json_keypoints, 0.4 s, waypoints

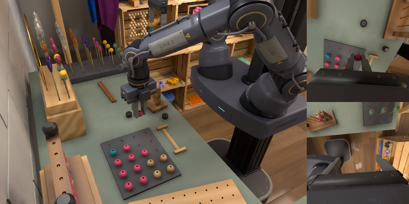R 230 -402 252, 0 0 -100, 0 -100 0, 110. L 499 -2 97, 0 0 -100, -99 -17 0, 21. Base. Camera 737 580 612, -36 -72 -60, -90 44 1
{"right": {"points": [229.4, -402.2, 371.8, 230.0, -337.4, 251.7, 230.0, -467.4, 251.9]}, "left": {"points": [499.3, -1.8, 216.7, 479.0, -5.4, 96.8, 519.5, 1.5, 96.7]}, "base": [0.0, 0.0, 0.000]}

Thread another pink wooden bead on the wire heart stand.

{"right": {"points": [229.5, -402.3, 371.9, 230.1, -337.5, 251.8, 230.1, -467.5, 252.0]}, "left": {"points": [452.8, -92.5, 249.4, 435.6, -95.5, 129.4, 469.6, -89.7, 129.4]}}
